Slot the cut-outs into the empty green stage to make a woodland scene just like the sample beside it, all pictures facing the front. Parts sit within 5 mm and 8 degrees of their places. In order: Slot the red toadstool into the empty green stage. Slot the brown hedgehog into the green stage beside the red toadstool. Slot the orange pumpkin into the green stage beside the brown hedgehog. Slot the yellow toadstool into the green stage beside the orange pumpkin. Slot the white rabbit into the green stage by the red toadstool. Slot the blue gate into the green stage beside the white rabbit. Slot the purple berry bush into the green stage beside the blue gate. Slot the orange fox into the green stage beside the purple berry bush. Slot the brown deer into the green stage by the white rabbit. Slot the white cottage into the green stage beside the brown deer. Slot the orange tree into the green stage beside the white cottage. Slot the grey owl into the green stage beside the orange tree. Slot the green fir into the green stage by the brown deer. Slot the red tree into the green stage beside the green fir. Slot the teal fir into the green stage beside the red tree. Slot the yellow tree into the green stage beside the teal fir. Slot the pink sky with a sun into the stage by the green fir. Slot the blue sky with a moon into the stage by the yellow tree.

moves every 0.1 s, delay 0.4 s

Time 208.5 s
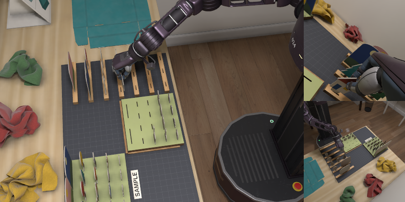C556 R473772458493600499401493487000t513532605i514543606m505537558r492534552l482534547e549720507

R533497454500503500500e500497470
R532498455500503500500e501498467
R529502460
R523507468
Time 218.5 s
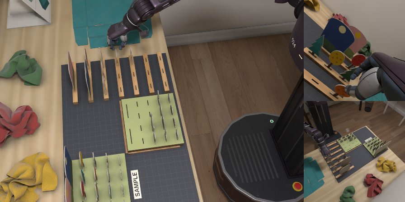C556 R466770492493600499401493485007t513525605i513553606m505537563r492534555l482533550e552718526

hold
R502509499
R502518499
R502522499
R501518499
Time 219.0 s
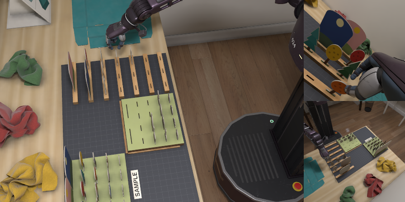C556 R465772495493600499401493485007t513525605i513553606m505537563r492534555l482533550e552720525

R501511499
hold
hold
Rt500505500i501493500
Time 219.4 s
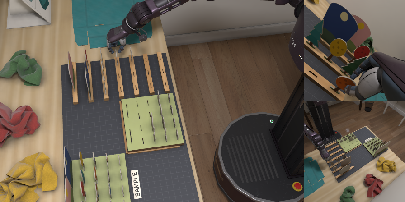C556 R465779495493600499401493485007t513525605i513553606m505537563r492534555l482533550e553723524

hold
Rt500505500i501493500
Rt500505500i501493499
R502497499t500505500
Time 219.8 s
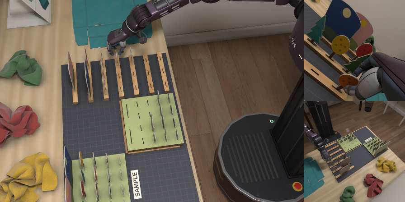C556 R465781495493600499401493485007t513525605i513553606m505537563r492534555l482533550e553725523

R502488499t500505500
R502479498t500503499i500496499
R504474494500501500500t500504498i501494498m500500498r500500498l501500498
R508476486500502500500t500505498i501492498m500500497e500484506
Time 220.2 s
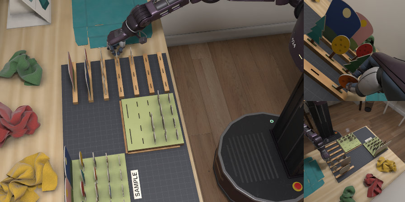C556 R465781495493600499401493485000t513531605i514545606m505537563r492534555l482533550e553725523

R515483472500502500500t500506498r500500497
R521489460500503500500t501507498m500500497l500500498
R526495450
R528496447500503500500
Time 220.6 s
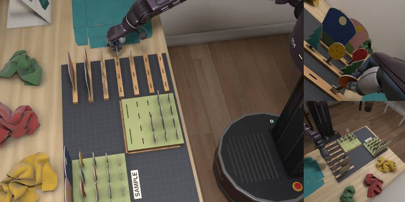C556 R466774494493600499401493486000t512532605i514543606m505537562r492534554l482533549e553721525

R529498445500503500500e494498482
R529497445500503500500e493498477
R529498445500503500500i501496499m500500499r499501499l500501499e493499473
R529497446e493499470
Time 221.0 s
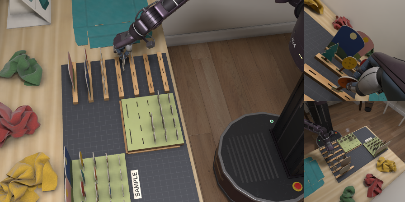C556 R473770478492600499401492489000t512531605i514542605m505537558r492534552l482533547e552718525

R529498447500502500500
R528498447500502499500
R525502452500502499500
R521506460
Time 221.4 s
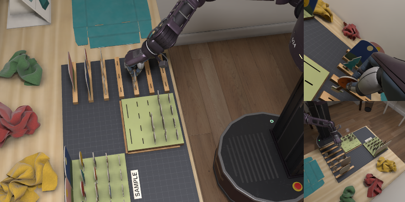C556 R484769458492600500401492493000t512532605i514542605m505537558r492535551l482533547e550717517

R514512475
R508515488
R503512496
hold
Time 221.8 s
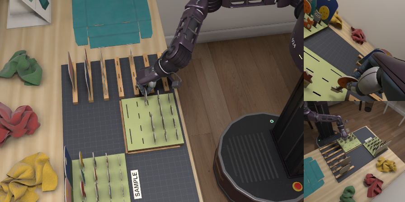C556 R494769438493600500400493496000t512532605i515543605m505537557r491535551l482534546e548718503

hold
hold
Rt502507498
hold
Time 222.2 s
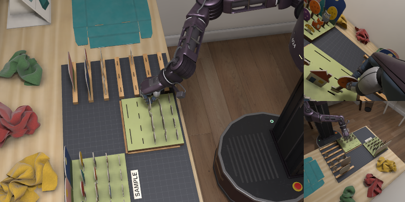C556 R497774434493600500400493496000t512532605i515543605m505537557r491535551l482534546e549721498

hold
R502501500499504500500e500499498
R502503501499507499500e500499496
R502505500499506499500
R501505500
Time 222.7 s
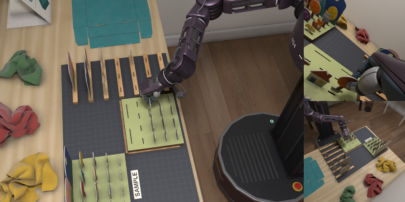C556 R497774434493600500400493496000t513532605i515543605m505537557r491535551l482534546e549722498

R501505500
R501505500
R502505499
R502504499
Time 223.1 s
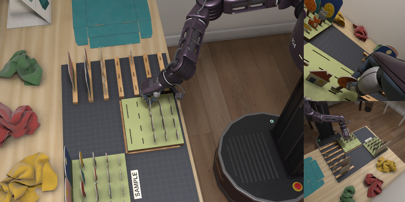C556 R497775434494600499400494502000t513532605i515543605m505537557r491535551l482534546e549721497

R501504499
hold
hold
hold
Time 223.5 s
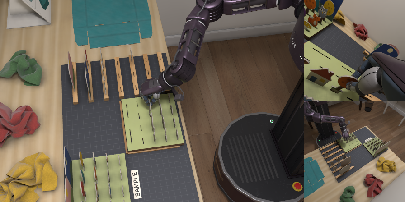C556 R497777434494600499400494502000t513532605i515543605m505537557r491535551l482534546e549723497

R500493499
R498488499
R498489499
hold
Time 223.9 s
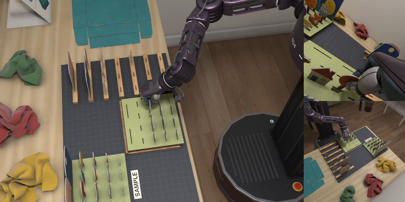C556 R497778434494600499400494502000t513532605i515543606m505537557r491535551l482534546e549723496

hold
hold
hold
R503501500500499500500
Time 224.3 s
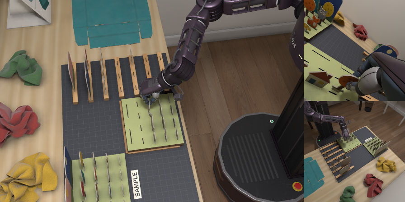C556 R496775434494600499400494502000t513532605i515543606m505537557r491535551l482534546e549722496

R505504500500498499500
R504505500
R502505500500498500500
R501505499
R501506499
R501505499
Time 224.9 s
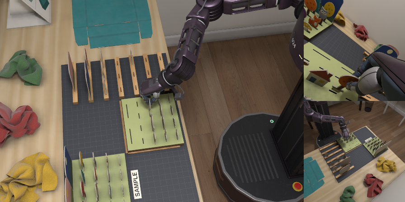C556 R497776434495600499400495501000t513532605i515543606m505537557r491535551l482534546e549722497

R501504499
hold
hold
R501500500
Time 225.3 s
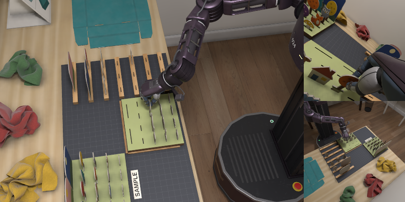C556 R497778434495600499400495500000t513532605i515543606m505537557r491535551l482534546e549723497

hold
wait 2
R501504499
R501508499t501505499i500496499
R502507499t500502500i500499500
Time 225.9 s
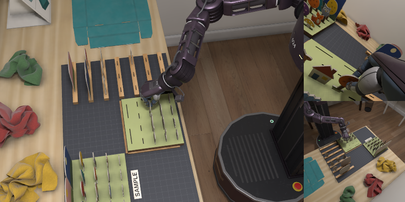C556 R497779434495600499400495500000t513532605i515543606m505537557r491535551l482534546e549724497

Rt500499500i500501500
Rt500497500i500503501
Rt501495499i500505500
Rt500491499i499510499m500500502r500500502l500500501
Rt500496500i499507499m500500504r500499503l500499502
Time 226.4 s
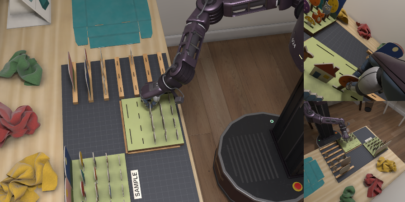C556 R497782434495600499400495500000t513532605i514543606m505537557r491535551l482534546e549725497

hold
Rt500501500m500499503r500499502l501499502
Rm500500501r500500502
Rm500500501l500500501
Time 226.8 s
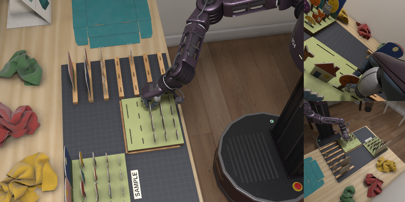C556 R497782434495600499400495500003t513527604i514548607m505537558r491535551l482534546e549726497

Rl500500501
R501497499
R501489500
R501479500i500499500
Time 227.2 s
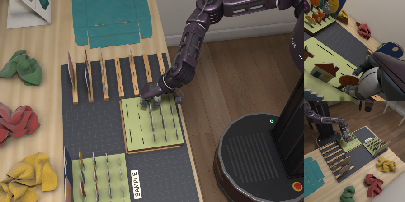C556 R497782434495600499400495500007t513525605i513553605m505537562r491534554l482533549e549726497

R500472501500499500500e497480506
R500472504501498500500e497476508
R496477516501497501500e497475517
R493486530501496501500e499482529
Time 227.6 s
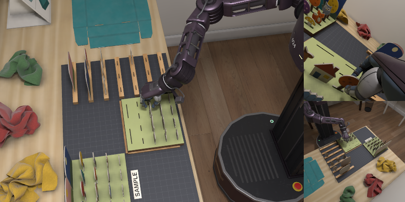C556 R497780434495600499400495500007t513526604i513553605m505537562r491534555l482533550e549725497

R488492543500496500500
R486496551500496500500
R485498555500496500500
R486499556500496501500
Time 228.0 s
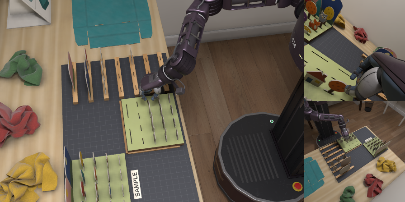C556 R497771437494600499400494497007t513526604i513553605m505537562r491534555l482533550e548717501

R486499556500496501500
R486499556501496501500
R485499555501496500500
R485500555501497500500
